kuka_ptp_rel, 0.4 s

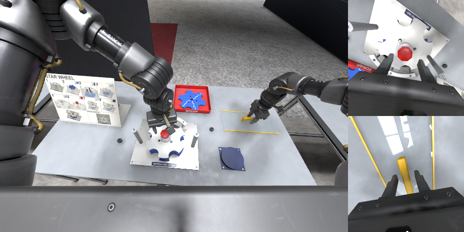R joints 90 49 -122 74 -59 9 31, 542 -494 24, 0 0 -100, -100 8 0, 45. L joints 117 0 -120 123 -51 8 -140, 384 46 171, 1 0 -100, -21 98 0, 64. Torso joints 786. Base. Head 0 54. Camera 123 -1 639, 58 0 -81, 0 -100 0

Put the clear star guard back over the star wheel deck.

R: PTP_REL {A1 -0.11, A2 0.03, A3 -0.01, A4 -0.09, A5 0.13, A6 0.02, A7 -0.09}
L: PTP_REL {A1 2.20, A2 7.78, A3 -0.13, A4 4.54, A5 -1.72, A6 1.03, A7 34.32}
